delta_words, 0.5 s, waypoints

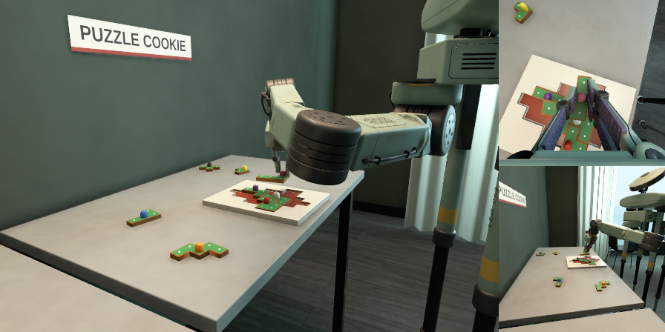R 98 241 973, 9 87 48, 98 1 -21, 17. Base. Camera 336, 0 24 97, 100 0 0

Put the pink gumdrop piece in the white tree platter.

R right 31 down 18 near 16 cw 11 close 4
